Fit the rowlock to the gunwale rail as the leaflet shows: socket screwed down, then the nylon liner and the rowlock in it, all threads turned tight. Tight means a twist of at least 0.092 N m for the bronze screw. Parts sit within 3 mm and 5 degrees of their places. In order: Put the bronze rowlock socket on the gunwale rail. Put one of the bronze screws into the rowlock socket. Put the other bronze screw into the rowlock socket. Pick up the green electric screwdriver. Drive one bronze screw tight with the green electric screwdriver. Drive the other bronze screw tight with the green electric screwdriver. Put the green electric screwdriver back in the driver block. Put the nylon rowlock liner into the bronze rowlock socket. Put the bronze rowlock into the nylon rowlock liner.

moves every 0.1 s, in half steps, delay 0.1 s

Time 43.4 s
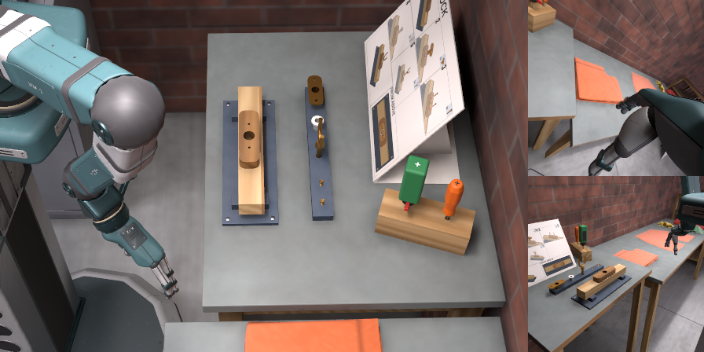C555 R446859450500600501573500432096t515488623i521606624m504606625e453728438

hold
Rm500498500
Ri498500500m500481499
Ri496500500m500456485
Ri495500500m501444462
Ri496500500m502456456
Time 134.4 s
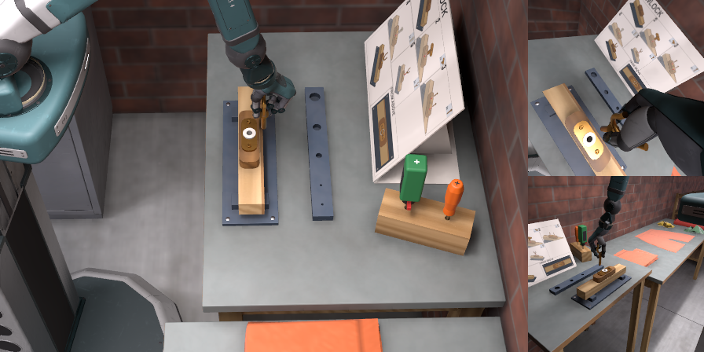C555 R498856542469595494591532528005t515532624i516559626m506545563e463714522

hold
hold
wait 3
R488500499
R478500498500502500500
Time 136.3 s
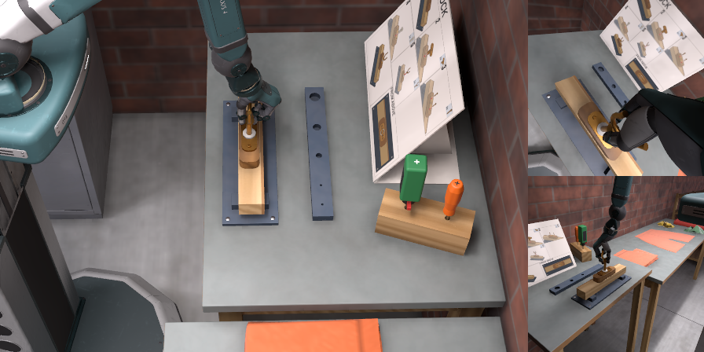C555 R491861541467594495591533527005t516532624i516559626m506545563e464716524

hold
R498510502
R498522504500498500500
R500528504500496500500
R500528502
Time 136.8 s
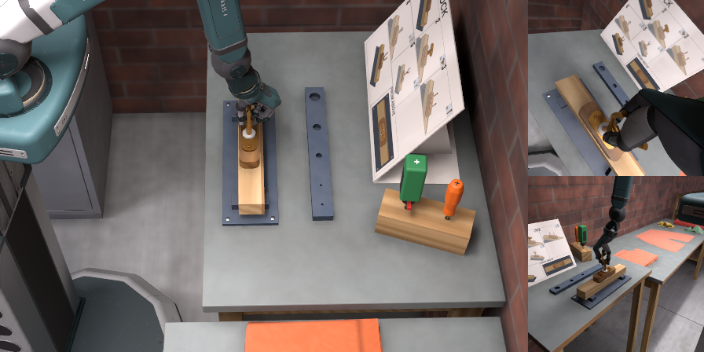C555 R491863542467594495590533527005t516532624i516559626m506545563e464719525

R500522500500498498500
R500516500
hold
R498502500
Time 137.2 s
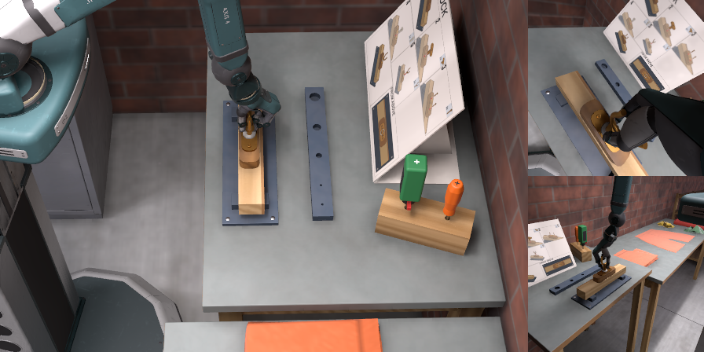C555 R491868542468595494590532529005t516532624i516559626m506545563e466723526

hold
hold
Rt501508498i501492498
Rt500499500i500499500
Rt500498500i500502500
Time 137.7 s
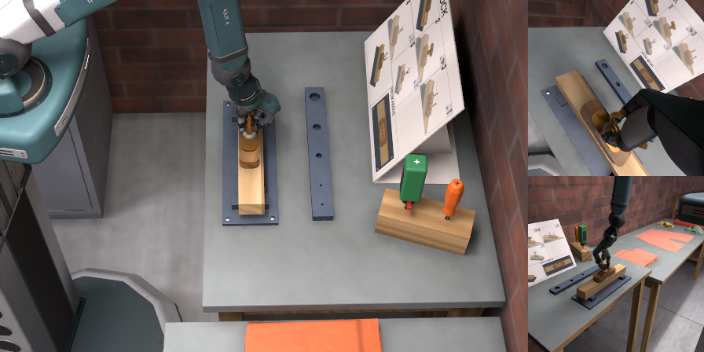C555 R491869542468595494590532529005t516531624i516559626m506545563e466723526

Rt500496500i500504500
Rt500491500i500513500m500500502
Rt500485499i499520499m500500504
Rt499490500i498522499m500499504
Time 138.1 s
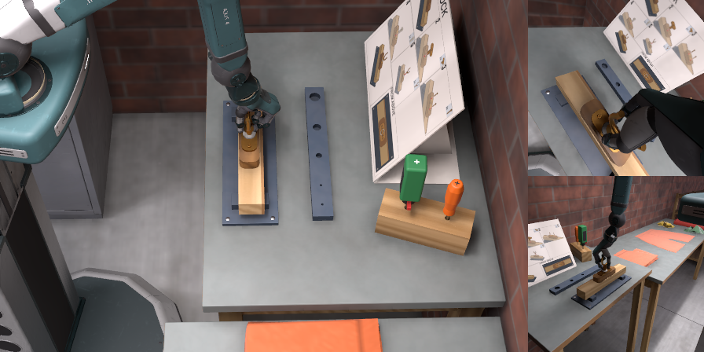C555 R491868542468595494590532529012t516527625i517561625m506545563e466723526

Ri499512499m500498508
Ri499501500m500499507
Rt500501500i500496501m500500506
Ri500496501
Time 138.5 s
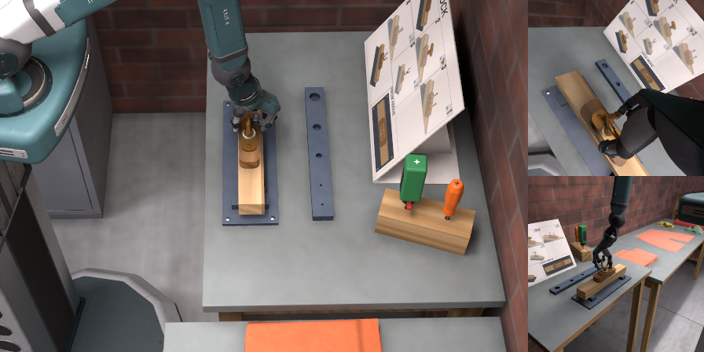C555 R491869542468595494590532529030t515516624i515581625m506543571e466723526

hold
Rm500500501
hold
R500484500
R500454500
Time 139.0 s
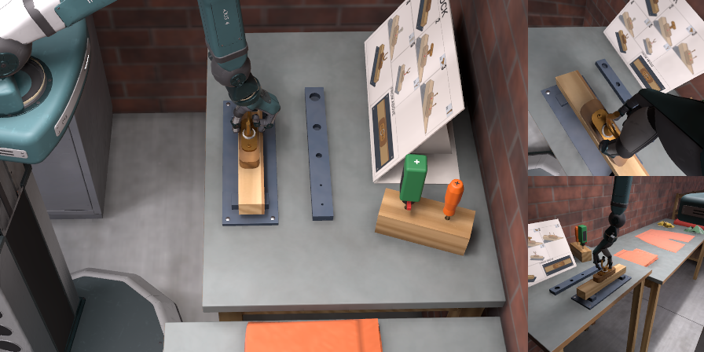C555 R491869542468595494590532529028t515517624i515577625m506544574e466723526

R500424500
R500402498
R498404496502498494500
R497424490507498480500
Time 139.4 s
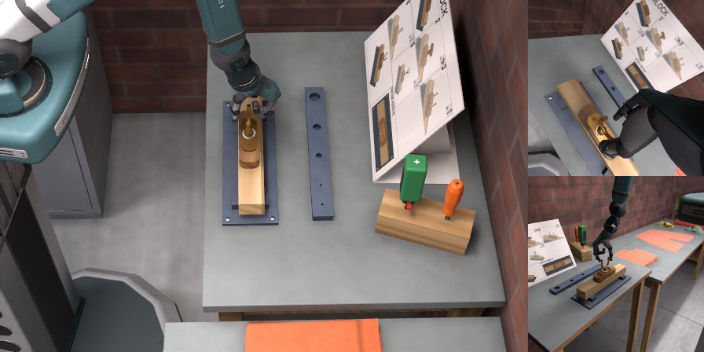C555 R491855542469595495590532529028t515517624i515577625m506544574e461711523

R493448485510498471500
R493464483513498465500
R493474483513500465500
R495478484513500463500
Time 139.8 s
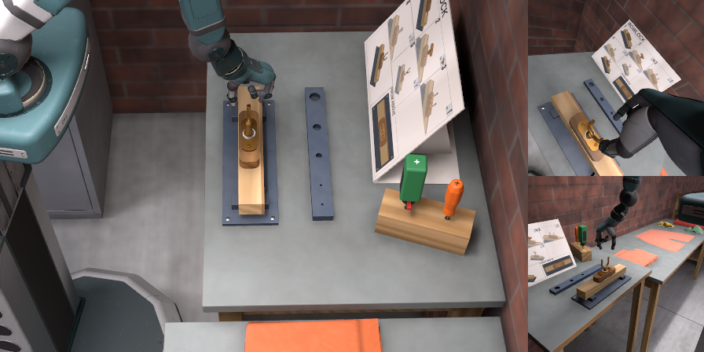C555 R490842539486599500594513531028t515517624i515577625m506544574e455700520

R495480484511500463500
R493480483511500463500
R493480483511500463500
R493480483511500463500
